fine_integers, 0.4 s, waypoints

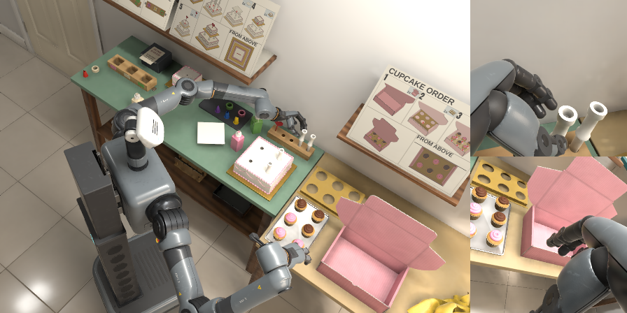R 330 -510 318, 0 0 -100, 100 0 0, 96, tips 17 -13 122, 29 106 123, 6 107 125, -18 107 121. L 817 20 126, 29 -68 -67, -92 -39 0, 33, tips 17 -22 124, 26 -72 125, 6 -72 125, -13 -40 67. Base. Camera -193 -824 1632, 36 46 -81, 86 -50 10
32991,-50971,31765,-22213,-22210,4,9600,1683,-1270,12194,2906,10596,12350,560,10699,12461,-1797,10679,12108,81661,2038,12601,21053,-13945,9259,3313,1722,-2221,12369,2579,-7185,12482,560,-7183,12461,-1313,-4049,6674,0,0,0

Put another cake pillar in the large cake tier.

32952,-50939,31789,-22211,-22217,-5,9600,1682,-1267,12195,2905,10594,12350,560,10697,12462,-1797,10676,12109,82423,416,12118,21074,-13926,9302,3320,1729,-2209,12370,2626,-7126,12480,560,-7118,12458,-1330,-4047,6684,-1,0,-1
